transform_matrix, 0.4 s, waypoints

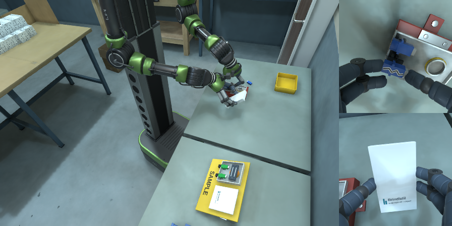R 487 16 98, 74 20 -64, 27 -96 0, 51, tips 0 -34 145, 12 34 147, -12 34 146. L 407 118 47, 1 -6 -100, 86 52 -2, 23, tips 0 20 129, 12 -22 131, -12 -18 129. Base. Camera 749 -653 781, -50 45 -74, 75 65 -11
right matrix: 0.620 0.268 0.737 0.487 0.175 -0.963 0.204 0.016 0.765 0.002 -0.644 0.098; gripper: 0.051; thumb: 0.000 -0.034 0.145; index: 0.012 0.034 0.147; middle: -0.012 0.034 0.146
left matrix: -0.518 0.855 0.014 0.407 0.853 0.518 -0.061 0.118 -0.059 -0.020 -0.998 0.047; gripper: 0.023; thumb: 0.000 0.020 0.129; index: 0.012 -0.022 0.131; middle: -0.012 -0.018 0.129
base: 0.000 0.000 0.000

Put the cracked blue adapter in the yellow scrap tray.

right matrix: 0.618 0.270 0.739 0.486 0.176 -0.963 0.205 0.016 0.766 0.003 -0.642 0.098; gripper: 0.036; thumb: 0.000 -0.002 0.135; index: 0.012 0.006 0.139; middle: -0.012 0.007 0.139
left matrix: -0.635 0.772 0.015 0.454 0.771 0.635 -0.046 0.168 -0.045 -0.018 -0.999 0.091; gripper: 0.008; thumb: 0.000 0.016 0.127; index: 0.012 -0.015 0.129; middle: -0.012 -0.017 0.129
